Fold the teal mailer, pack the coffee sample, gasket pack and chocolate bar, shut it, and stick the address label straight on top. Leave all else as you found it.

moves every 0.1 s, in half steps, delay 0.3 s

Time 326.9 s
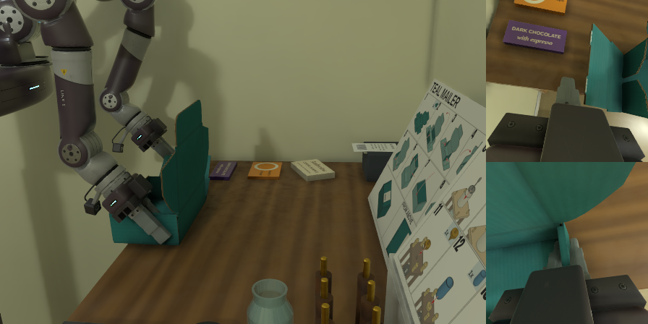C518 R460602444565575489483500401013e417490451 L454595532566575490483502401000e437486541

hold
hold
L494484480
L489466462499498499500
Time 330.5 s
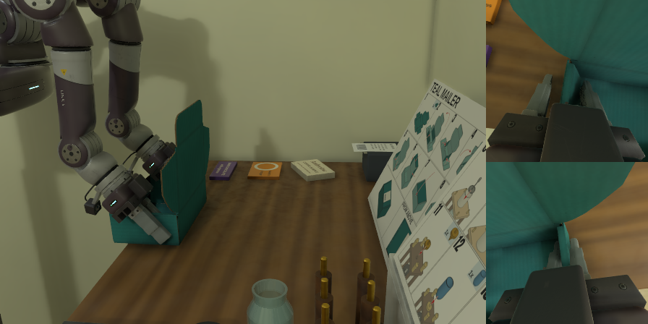C518 R460602444565575488483500402013e417490451 L468601497566574492483504401048e433489500

hold
L500498500501498499497
hold
L499498501500500500497
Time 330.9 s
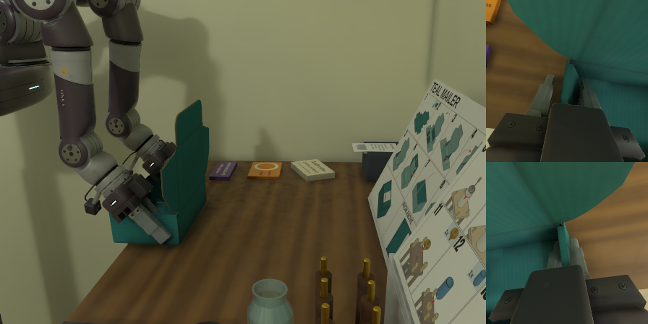C518 R460602445565575489483500401013e417490451 L468601497566575491483503401043e433489500

hold
L500498503500500500497
hold
L499498504503500500497
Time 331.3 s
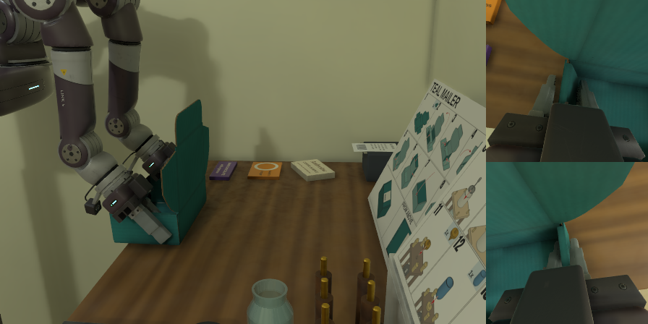C518 R461602445565575489483500401013e417490451 L468601497566574491483503401038e433489500

hold
L499500504501498499497
hold
L500500506503498500497
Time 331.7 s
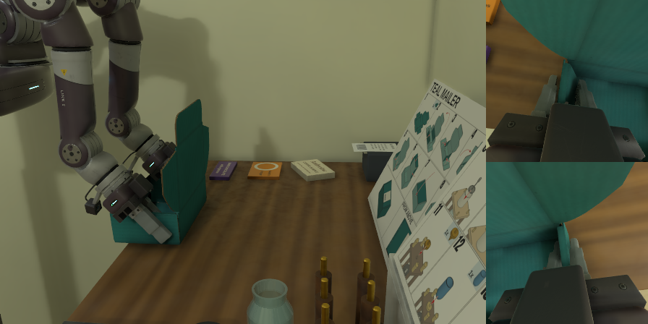C518 R461602445565575489483500401013e417490451 L468601497566575491483503402034e433489500

hold
hold
hold
hold
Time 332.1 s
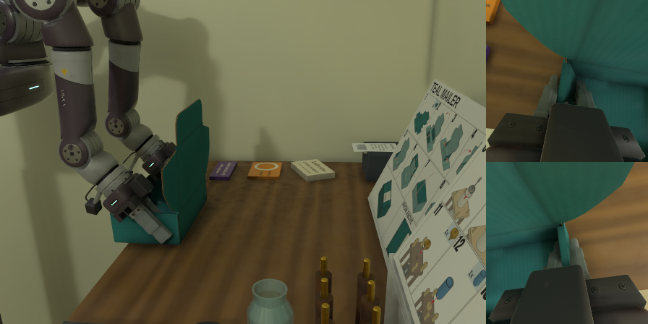C518 R461602445565575489483500401013e417490451 L468601497566574491483503401031e433489500

L499498507506498500494
L499498507510498498500
L500500508513498498494
L499500507513500498500
L500502506510498498494
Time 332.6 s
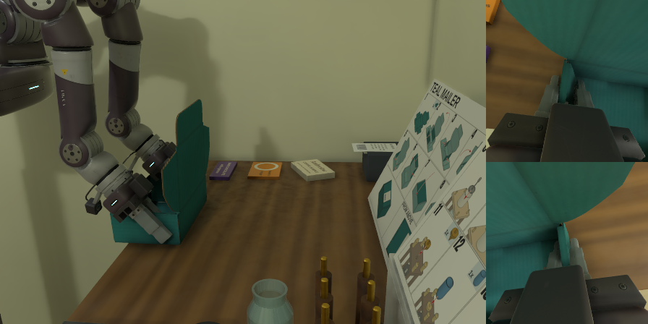C518 R461602445565575489483500401013e417490451 L468601497566575492483504401026e433489499

L499502504
L497502503507498498494
hold
L499502501506498500494
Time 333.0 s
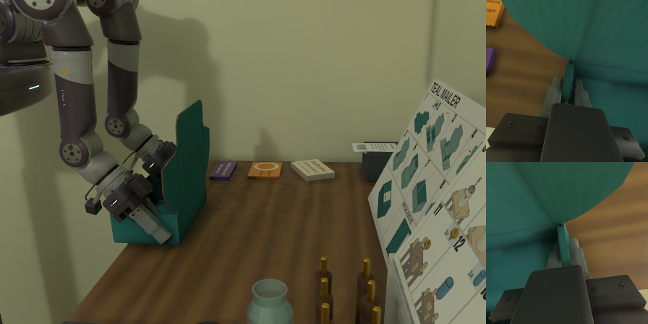C518 R461602445565575489483500402013e417490451 L468601498567574495483508402020e432489499

hold
L499500499
L499502499
L499508499
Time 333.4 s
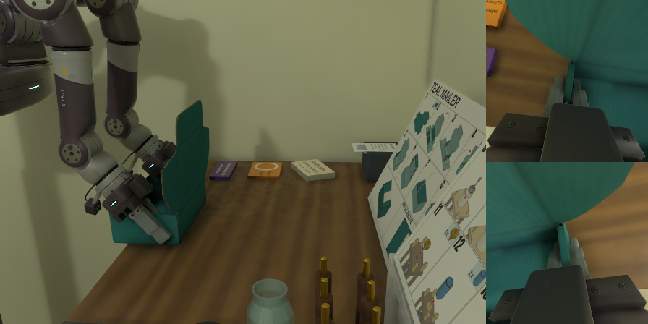C518 R460602444564576489483500402013e417490451 L468601498567574496483509402015e432489499

L500516500506500500507
L499524501
L499526501507498498500
L499524501506498500507
hold
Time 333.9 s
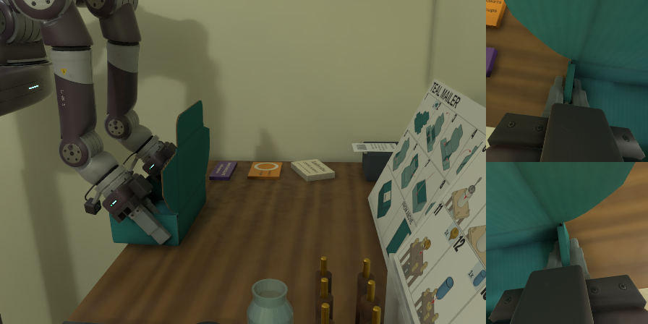C518 R460602444564576488482500402013e418490451 L468602498567574496483510402017e433490499

hold
L500518500
L499516499501500496490
R504498501500498494500 L498508496490498496500
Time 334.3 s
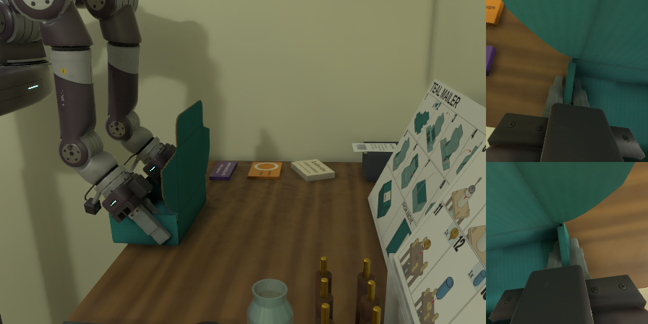C518 R460602444564576488482500402013e418490451 L468603498566575497483511402017e433490499

R504496501 L498496490483500498500
R504486501 L498484493490500496493
R504476501 L500474494497500494493
R500478503 L498480496500500497493
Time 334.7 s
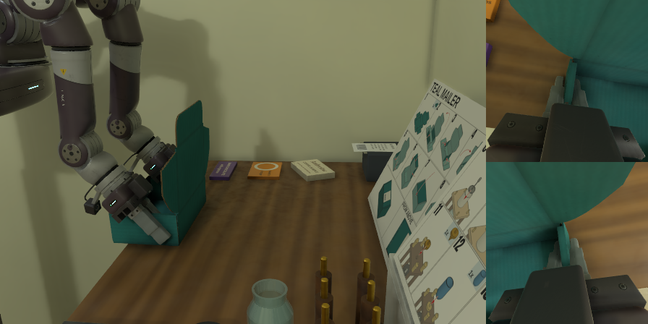C518 R460602444565575488483500402013e417490451 L468603498564576490484501401013e434489501

L497490497
hold
hold
hold
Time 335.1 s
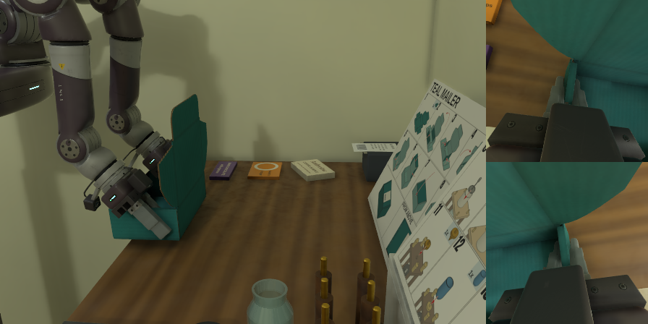C518 R461599444566574488483500401013e417487451 L468599497566575490484501401013e433487501

hold
hold
B503500500
B512502500
B524504500
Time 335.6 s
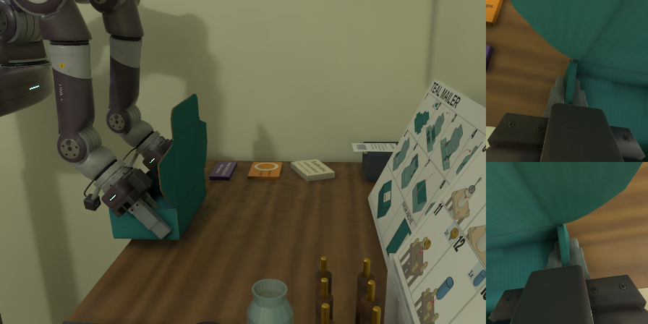C518 R461599444566574489483500401013e417487451 L468599497566575490484501401013e433487501

B537505500
B546506500
B553507500
B556508500
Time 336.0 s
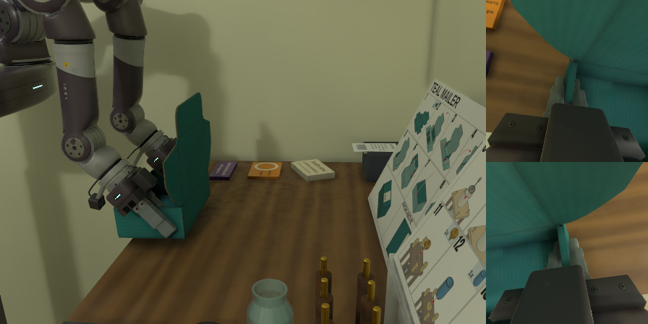C518 R467599444566574489483500401013e427487450 L474599497566575490484501401013e443487501

B556508500
B552507500
B546506500
B537505500
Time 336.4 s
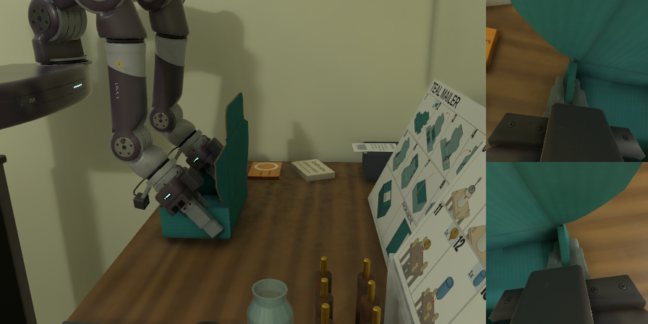C518 R489599444566574489483500401013e445487450 L496600497565575490484501401013e461487501

B526504500
B513502500
hold
hold
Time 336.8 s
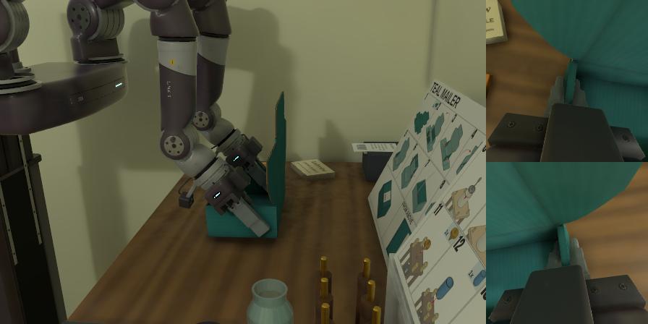C518 R511600443566574489483500401013e467487450 L518600496565575490484501401013e483487500

R499496501
hold
hold
hold
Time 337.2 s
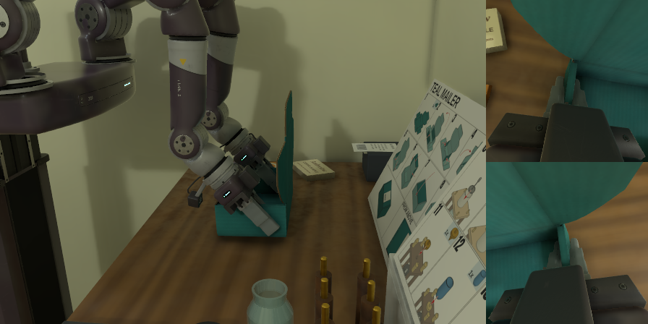C518 R511599443566574489483500401013e468487450 L518599496566575490484501401013e484487500

hold
hold
R531498493500498500500 L529498489
R562500486 L560500479499500499500
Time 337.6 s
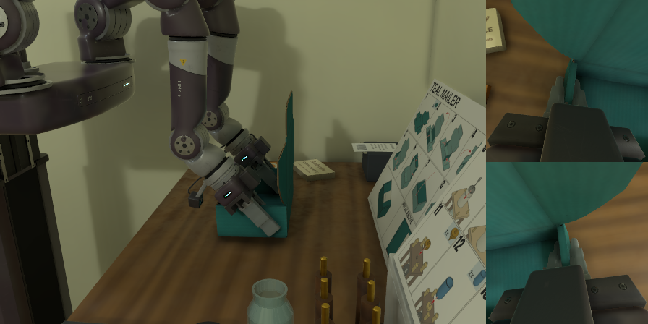C518 R512599443566574489483500401013e468487450 L519600496565575490484501401013e484487500

R562504486 L559504481
R544506491 L540506486
R527508498 L522508491
R516508501501498499500 L513508495
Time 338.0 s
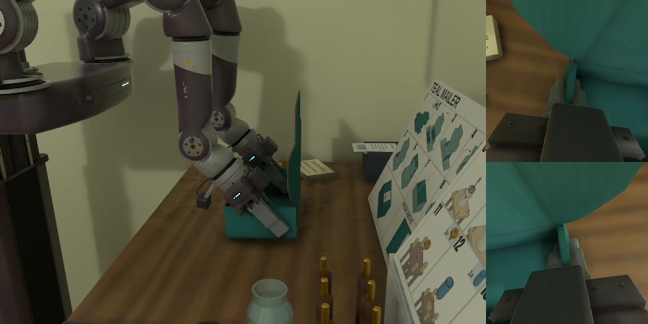C518 R520600441566574489484500401013e470489446 L527600494566575490484501401013e486488501

L504504496
R504502501501500499515 L503500494500500497515
R504500501 L503498494
R503498503
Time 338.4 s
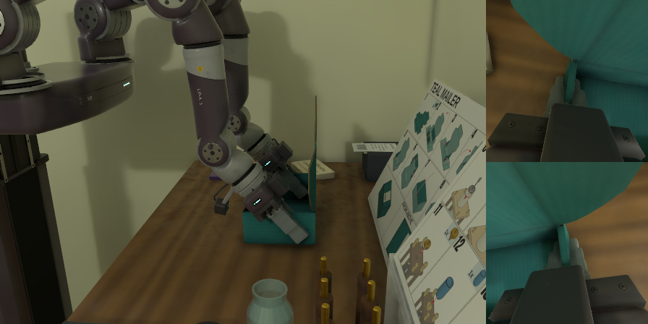C518 R525602440566575490484500401013e472491445 L532602493565575490485500401013e487490501

L500498500
R500498500
L500498500
hold
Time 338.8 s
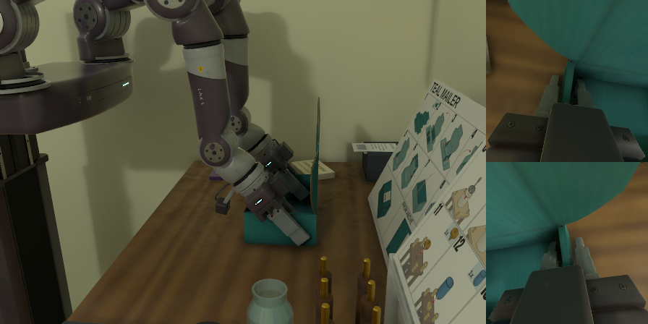C518 R526602440566575490484500401028e472491445 L532602492565575491485501401028e486490501

R500498500499500499500
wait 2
R490488502 L469464504
R480474504 L441428511
R475466504 L436410517
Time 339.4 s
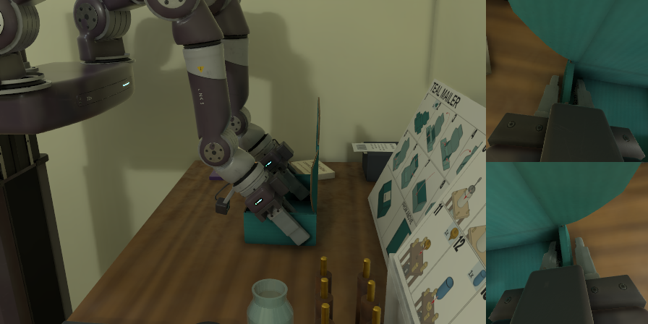C518 R526602440566575490485500401028e472491445 L532602492566575490485501401028e486490501

R472468504 L447410519499502501500
R475470504 L476422508489504512500
R478470504 L506440500482506522500
R479470502 L520476513493500534500
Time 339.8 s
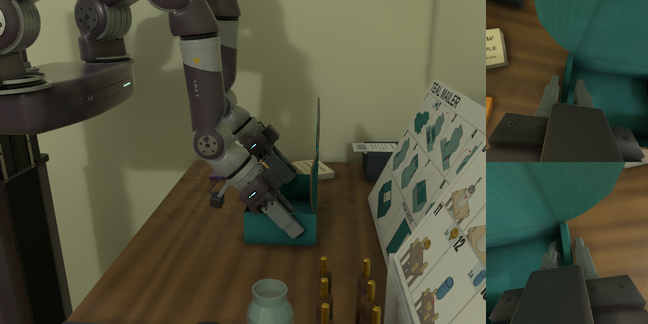C518 R522597440566574490484500401028e470485446 L521587495566574490485500401028e481472502

R477470501 L521506533506492546500
R479468499 L516510545513488553500
R481468496 L510504548513488553500
R481466494 L505498551513488553500
